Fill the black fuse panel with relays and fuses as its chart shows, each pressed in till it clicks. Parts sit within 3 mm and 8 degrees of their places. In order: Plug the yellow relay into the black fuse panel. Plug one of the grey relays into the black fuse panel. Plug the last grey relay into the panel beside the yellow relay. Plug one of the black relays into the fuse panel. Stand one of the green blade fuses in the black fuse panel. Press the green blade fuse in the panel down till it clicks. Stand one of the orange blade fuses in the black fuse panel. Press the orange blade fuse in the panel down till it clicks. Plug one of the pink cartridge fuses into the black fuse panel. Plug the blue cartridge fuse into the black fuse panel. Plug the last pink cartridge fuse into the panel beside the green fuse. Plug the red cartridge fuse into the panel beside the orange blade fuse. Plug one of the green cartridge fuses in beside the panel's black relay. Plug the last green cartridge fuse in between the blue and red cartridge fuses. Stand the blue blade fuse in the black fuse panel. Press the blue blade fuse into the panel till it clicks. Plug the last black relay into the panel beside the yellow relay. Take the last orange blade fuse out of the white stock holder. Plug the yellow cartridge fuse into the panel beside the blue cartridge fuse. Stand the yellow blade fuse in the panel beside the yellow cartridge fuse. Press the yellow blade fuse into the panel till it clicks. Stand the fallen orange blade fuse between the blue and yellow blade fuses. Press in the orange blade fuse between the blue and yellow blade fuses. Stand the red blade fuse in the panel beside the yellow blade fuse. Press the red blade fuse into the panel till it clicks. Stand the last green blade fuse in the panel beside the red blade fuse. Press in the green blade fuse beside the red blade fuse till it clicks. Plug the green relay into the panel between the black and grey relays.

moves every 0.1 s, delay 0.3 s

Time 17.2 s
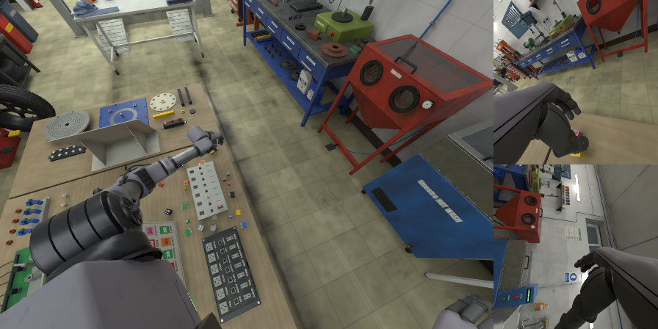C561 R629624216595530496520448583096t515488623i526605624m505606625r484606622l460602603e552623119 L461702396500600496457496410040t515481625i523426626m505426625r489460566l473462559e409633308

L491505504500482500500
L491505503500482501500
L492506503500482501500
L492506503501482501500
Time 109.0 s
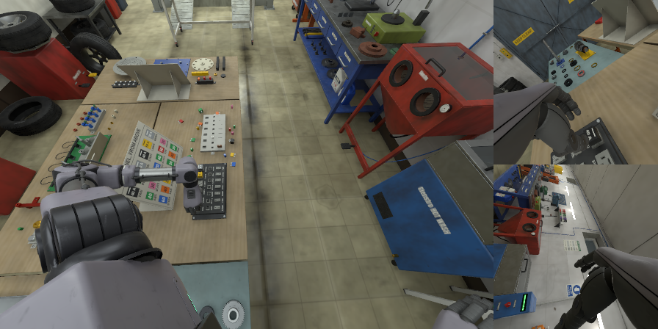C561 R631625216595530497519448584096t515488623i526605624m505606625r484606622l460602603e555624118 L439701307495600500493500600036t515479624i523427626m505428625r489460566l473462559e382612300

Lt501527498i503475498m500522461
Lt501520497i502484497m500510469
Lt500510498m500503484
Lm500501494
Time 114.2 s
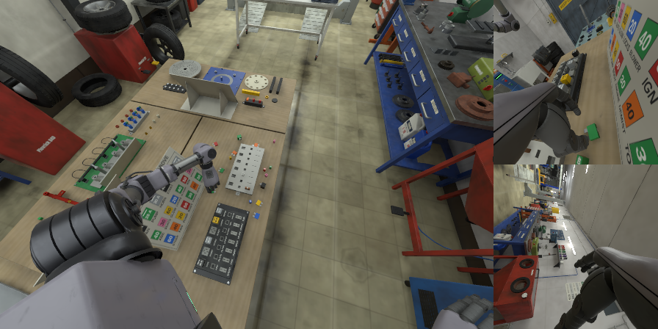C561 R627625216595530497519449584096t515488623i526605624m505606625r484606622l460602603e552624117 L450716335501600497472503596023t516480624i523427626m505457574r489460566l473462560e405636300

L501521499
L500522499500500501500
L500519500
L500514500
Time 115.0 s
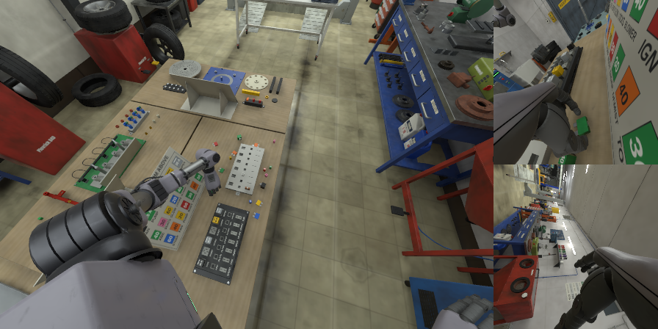C561 R627625216595530497519448584096t515488623i526605624m505606625r484606622l460602603e552624117 L450727334500600497472503596023t515480624i523427626m505457574r489460566l473462560e415642298

hold
Lt500497500i499504500
Lt500496500i499505500
Li499505500
Lt500496500i499505500
Lt500496500i499505500
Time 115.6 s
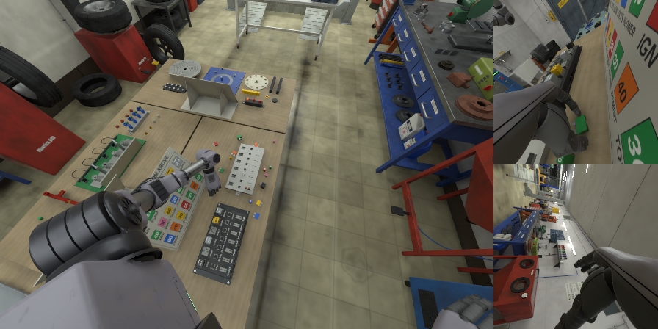C561 R627625216595530497519448584096t515488623i526605624m505606625r484606622l460602603e552624117 L450728334500600498472502596022t515479624i523428626m505457574r489460566l473462560e416642298

Lt500496500i499505500
Lt501499500i500502500
Lt501495499i500505498m500500499r500500499l500500499
Lt501490498i499509497m500500497r500500497l500500497
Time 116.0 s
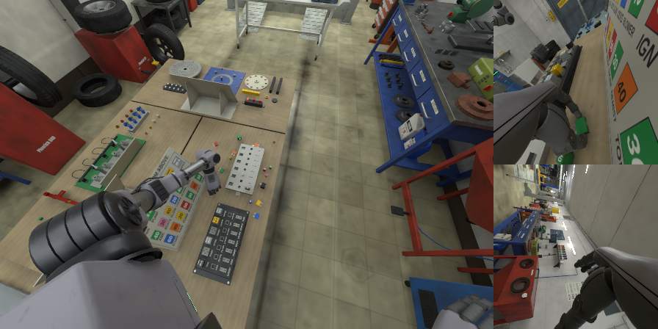C561 R627625216595530497519448584096t515488623i526605624m505606625r484606622l460602603e552624117 L450728334500600498472502596016t515477624i522435626m505457574r489460566l473462560e416642298

Lt501487497i499511496
L500500499i499510497m500500497r500500497l500500498
L501498499m500500497r500500497l500500498
L500492500m500500497r500500497l500500498
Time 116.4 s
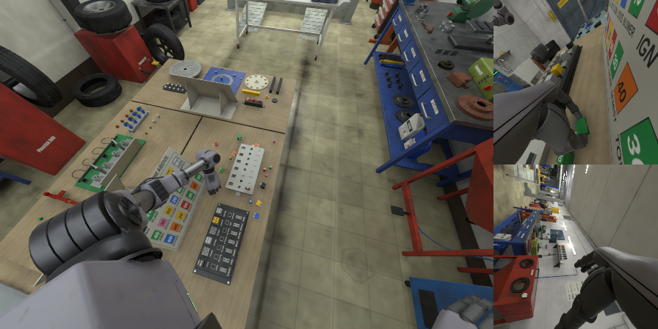C561 R627625216595530497519448584096t515488623i526605624m505606625r484606622l460602603e552624117 L450728334500600498472502596015t515476624i522437625m505457573r489460565l473462558e416642298

L500484501i499511497m500500497r500500497l500500498
L499477500
L500472500t503489498m500500497r500499497l500499498
L500476500
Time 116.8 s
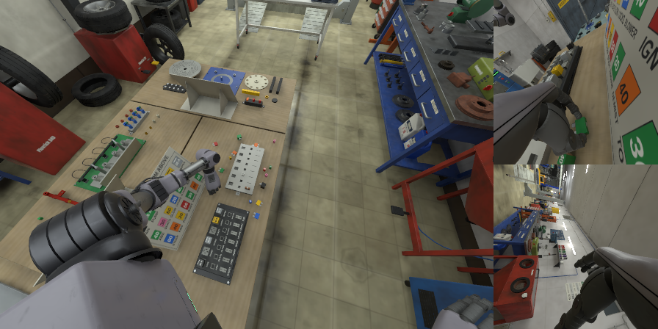C561 R627625216595530497519449584096t515488623i526605624m505606625r484606622l460602603e552624117 L450727334500600497472502596014t514475624i522437625m505456569r489460561l473462555e415642298

L500488500m500500497r500499498l500499498
hold
Lm500499498r500499499l500499498
hold
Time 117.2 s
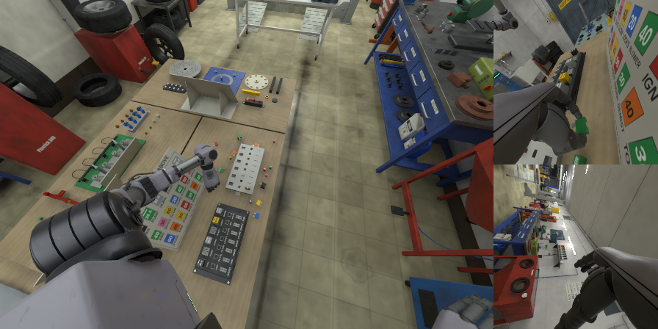C561 R627625216595530497519448584096t515488623i526605624m505606625r484606622l460602603e552624117 L450717334500600498472502596014t514475624i522437626m505456566r488459558l473461553e406637299

B501499498
B503497495
B504496494
hold
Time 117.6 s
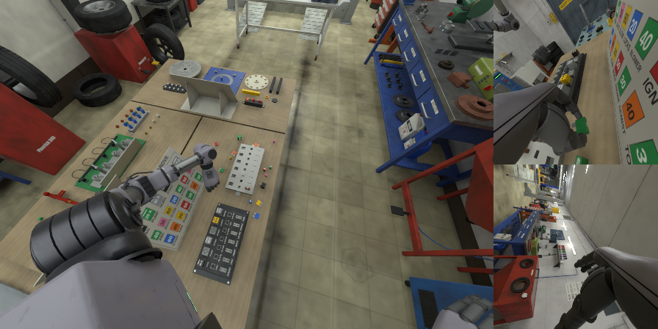C561 R627625216595530497519448584096t515488623i526605624m505606625r484606622l460602603e552624117 L450716334500600497472502596014t514475624i522437626m505456563r488458556l472460551e406637299

hold
hold
L501499502501496501500t502487497i499512496r500499500
L502498503501491501500t502486497i499513496
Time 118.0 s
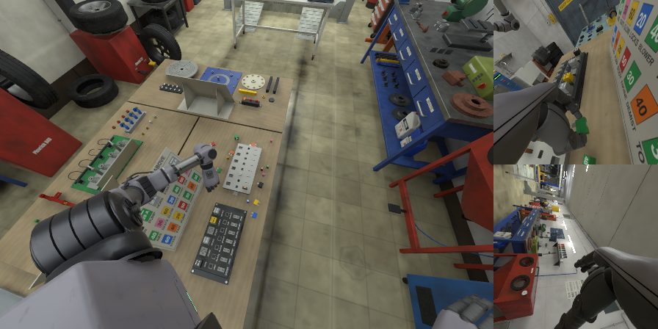C561 R627624217595530497519448584096t515488623i526605624m505606625r484606622l460602603e552623119 L450716335500600497472503596014t514475624i522437626m505455563r488458556l472460551e406637300

L502498505502486502500i499514495
L502498507502484503500t503486497l500499500
L504498508502482503500
L504498508503482502500
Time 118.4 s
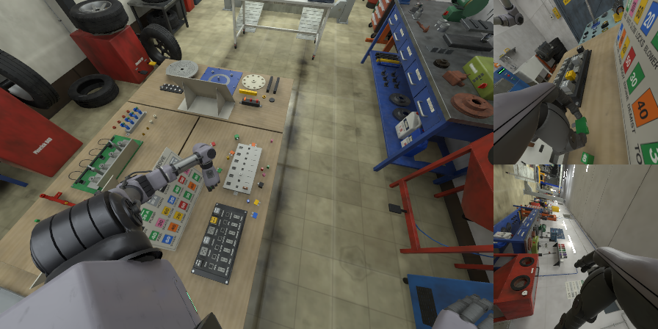C561 R627625217595530497519448584096t515488623i526605624m505606625r484606622l460602603e552623119 L451716336499600498464501593014t514475624i522437626m505455563r488457556l472460551e405636301

L502499508503481503500
L502499508503481503500
L503499509502481502500
L502499508502482502500
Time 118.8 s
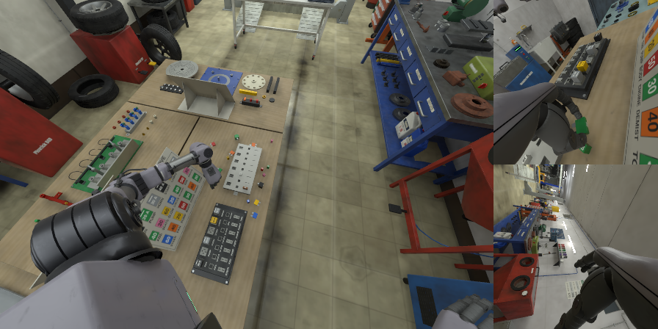C561 R627625217595530497519448584096t515488623i526605624m505606625r484606622l460602603e552623118 L452715340494600501441496581014t514475624i522437625m505455563r488457556l472459551e401633302

L501499509503482502500
L502500509503482502500
L502500509502481502500
L501500509502481501500
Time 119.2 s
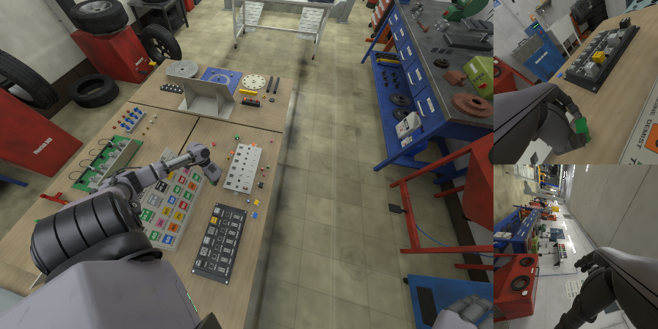C561 R627625217595530497519448584096t515488623i526605624m505606625r484606622l460602603e552623118 L453714343490599502422491562014t514475624i522437625m505455563r488457556l472459551e397630302

L501499510502481501500
L501500510502481501500
L501500509502481501500
L500500509503481501500
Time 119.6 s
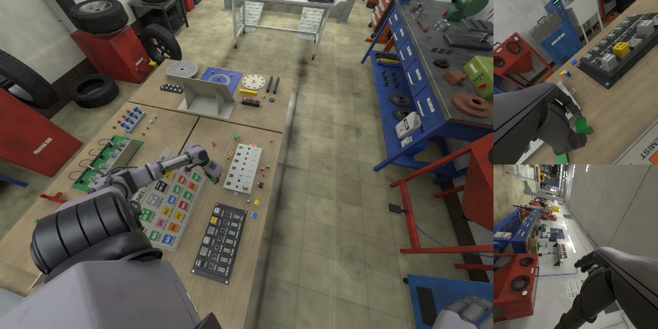C561 R627625217595530497519448584096t515488623i526605624m505606625r484606622l460602603e552623119 L453714347487599502410487541014t514475624i522437625m505455563r488457556l472459551e394628302

L499500510502482501500
L500500510502482500500
L499500510502481500500
L499501509502481500500
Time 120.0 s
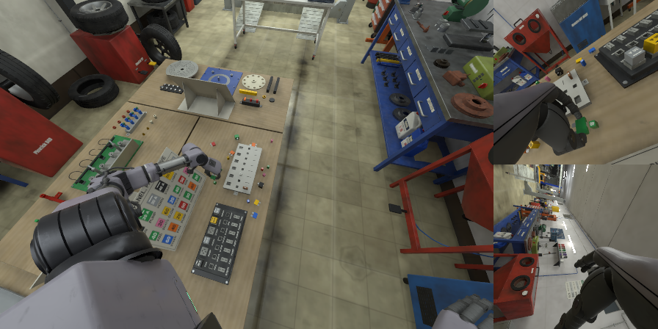C561 R627625217595530497519448584096t515488623i526605624m505606625r484606622l460602603e552623119 L453714351484599500402484511014t514475624i522437625m505455563r488457556l472459551e392627300

L499501510502482499500
L499500510502482499500
L497500510502481499500
L497501509502481499500
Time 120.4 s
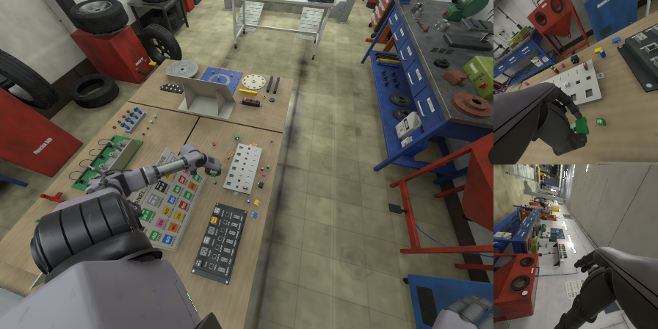C561 R627625217595530497519448584096t515488623i526605624m505606625r484606622l460602603e552623119 L453714355485599498403484483014t514475624i522437625m505455563r488457556l472459551e390627299

L497501509502481498500
L497501510502482498500
L497501510502482498500
L497501510502481498500
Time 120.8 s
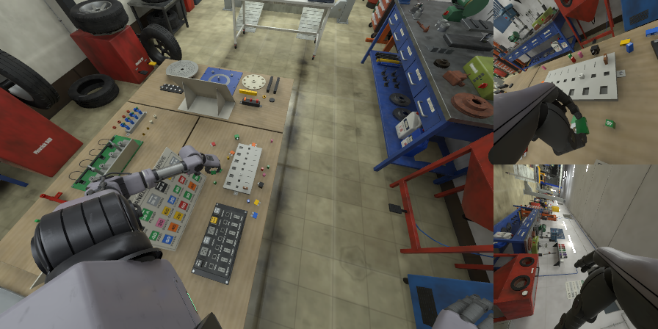C561 R627625217595530497519448584096t515488623i526605624m505606625r484606622l460602603e552623119 L452715359487599496411487457014t514475624i522437625m505455563r488457556l472459551e390628296

L496502510502481498500
L496502510502481498500
L496502510502481498500
L496503509502481497500
